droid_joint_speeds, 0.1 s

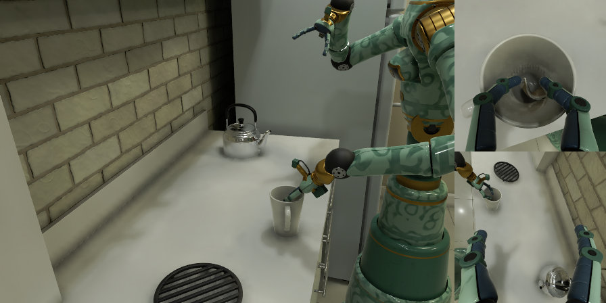R joints 58 23 -38 134 60 -89 82, 335 38 429, 42 70 -57, 88 -17 43, 83, tips 0 -50 96, 0 49 97. L joints -24 48 6 103 -118 34 -111, 334 330 102, 67 -22 -71, -31 -95 0, 18, tips 0 15 96, 0 -14 97. Torso joints 523. Camera 199 1107 565, 32 -86 -39, -94 -33 -5

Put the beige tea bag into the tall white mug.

[0.00, 0.00, 0.00, 0.00, 0.00, 0.00, 0.00, 0.00, 0.000, 0.000, 0.000, 0.000, 0.000, 0.000, 0.00, 0.00, 0.00, 0.00, 0.00, 0.00, 0.00, 0.75, 0.000, 0.000, 0.010, 0.000, 0.000, 0.000, 0.000]
